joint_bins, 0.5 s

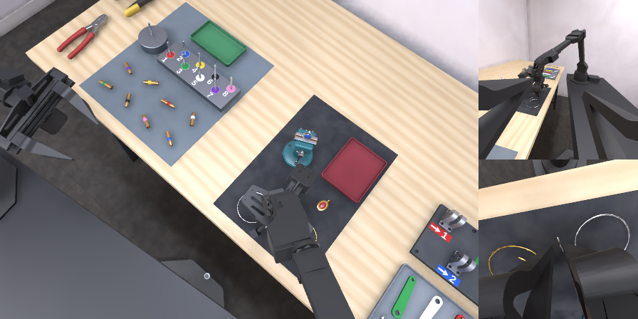R joints 46 29 91 -2 59 50, 384 -141 17, 3 0 -100, 5 100 0, 12. L joints 22 -20 139 97 67 52, 270 187 278, 4 -100 -9, -99 -3 -14, 66. Camera 209 -135 771, 33 17 -93, 55 -84 4

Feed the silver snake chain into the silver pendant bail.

127 128 128 131 125 101 45 128 128 128 128 128 128 255
